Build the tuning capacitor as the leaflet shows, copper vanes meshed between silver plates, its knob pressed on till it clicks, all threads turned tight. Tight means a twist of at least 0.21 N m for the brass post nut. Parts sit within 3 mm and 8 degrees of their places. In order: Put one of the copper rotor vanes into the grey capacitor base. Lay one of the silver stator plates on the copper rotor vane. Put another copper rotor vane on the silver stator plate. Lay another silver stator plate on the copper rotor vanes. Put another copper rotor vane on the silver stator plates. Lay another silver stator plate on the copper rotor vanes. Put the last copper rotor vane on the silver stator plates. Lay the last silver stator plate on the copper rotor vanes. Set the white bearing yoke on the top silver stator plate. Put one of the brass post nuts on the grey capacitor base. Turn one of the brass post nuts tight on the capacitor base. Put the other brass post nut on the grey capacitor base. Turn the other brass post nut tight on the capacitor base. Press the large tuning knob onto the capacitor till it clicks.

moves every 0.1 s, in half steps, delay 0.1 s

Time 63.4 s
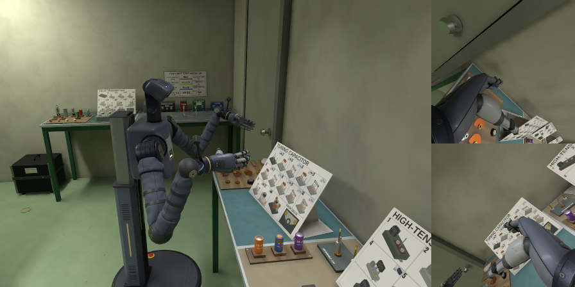C518 R517598520532504595595501467096t515488623i521606624m504606625r487607622l472604602e446670492 L547609688537501407415460465096t515512623i521394624m504394625r487393622l472396602e467665702

hold
R500496500 L500496500
R500486500e500486500 L500486500e500486500
R500472500e498472502 L500472500e500472500
R498460500e500460500 L498458500e500460500
R498450500e504454494 L498450500e504454502
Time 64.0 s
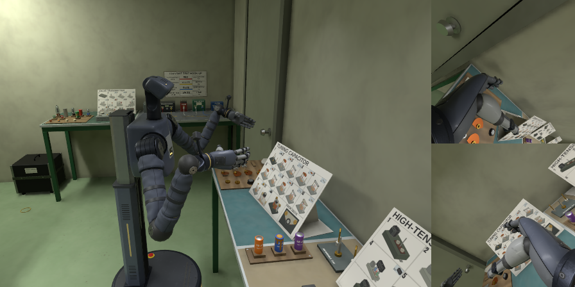C518 R517594520532504595595501467096t515488623i521606624m504606625r487607622l472604602e446667491 L547604688537501407415460465096t515512623i521394624m504394625r487393622l472396602e467662702

R500450500e504452494 L500450500e504454504
R502458500e500458498 L502458500e500458502
R500460500e500460502 L500462500e498460500
R500458500e500458500 L498458500e500458500
R498456500e500458500 L498456500e500458500
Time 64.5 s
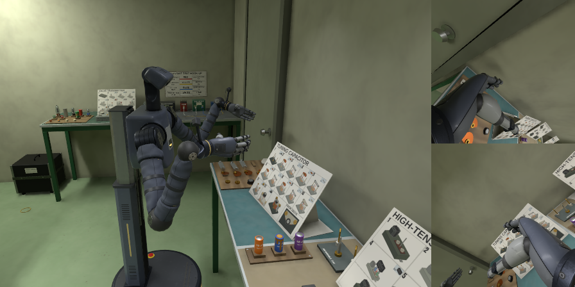C518 R517581520532504595595502468096t515488623i521606624m504606625r487607622l472604602e447655491 L547592687537501407415460465096t515512623i521394624m504394625r487393622l472396602e467650703

R500460500e500460502 L500458500e500458500
R500460500e500460502 L500460500e500460500
R500460500e500460500 L500460500e500460500
R500460500e500460500 L500460500e500460500
R500460500e500460500 L500460500e500460500
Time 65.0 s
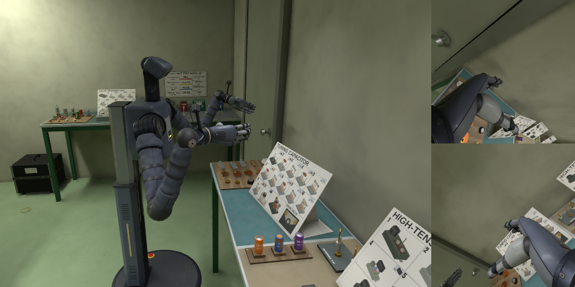C518 R517570520532504595595502467096t515488623i521606624m504606625r487607622l472604602e447644491 L547580687537501407415460465096t515512623i521394624m504394625r487393622l472396602e468639703

R500466500e496464504 L500466500e498464498
R500476500e494474510 L500478500e494472494
hold
hold
hold
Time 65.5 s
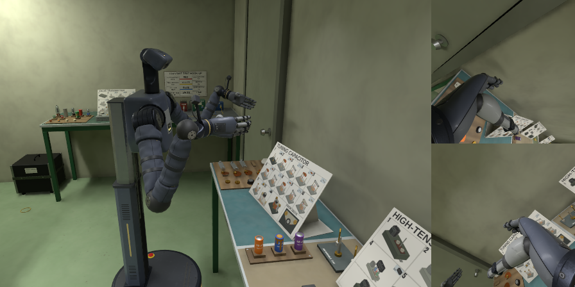C518 R517564520532504594595501467096t515488623i521606624m504606625r487607622l472604602e446636492 L547574688537501407415460465096t515512623i521394624m504394625r487393622l472396602e467630702

hold
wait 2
Li499500500m500508500r500503501
Li497500500m500530494r500525500l501510505
Li495500500m501553474r501555484l504540505
Li495500500m502550454r502558458l507562483
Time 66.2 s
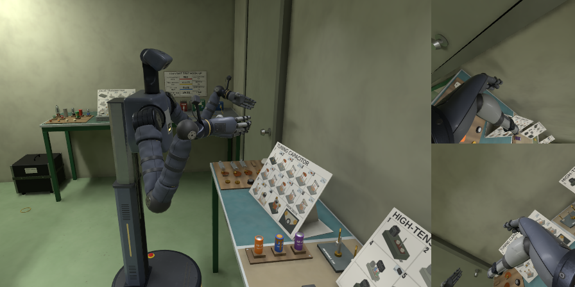C518 R517564521532504595595501467096t515488623i521606624m504606625r487607622l472604602e446636492 L547574687537501407415460465096t515512623i520394624m504407624r487402623l472398604e467631702

Lm502528458r502536448l506550456
Lr501511463l503522457
Ll500502478
Ll501500494
Lm500500499l501500498
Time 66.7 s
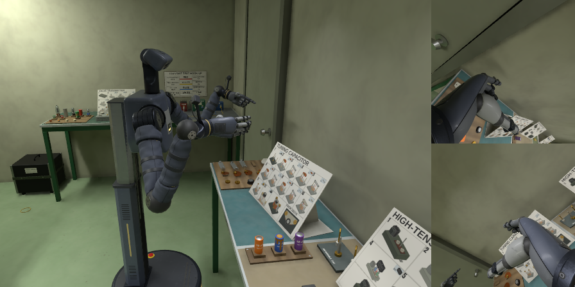C518 R517563520532504595595501467096t515488623i521606624m504606625r487607622l472604602e446636492 L547574687537501407415460465072t515512623i515395624m506456575r490460567l479461564e467631702

Ll501500498
L500500498504500500500t500494502i500512502l500499497
L498504492512498498500t500488501i500517498
L498508486520496495500t500489501i500515496
L497512482526496493500t500490499i500512486
L495514478532496491500t500491495i501512485
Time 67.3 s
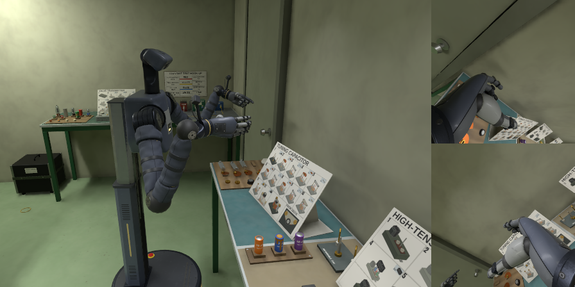C518 R517564521532504595595501467096t515488623i521606624m504606625r487607622l472604602e446636492 L547575686539508408415464461053t515502625i515412622m506456574r490460567l479461560e466631703

L495514476536498491500t500489488i502511489
L495514474538498493500t500489484i501510496
L497516474538498493500t501490487i501506499
L497516474538498491500t501489493i500504500
L497516474536498493500t500494499i500502499
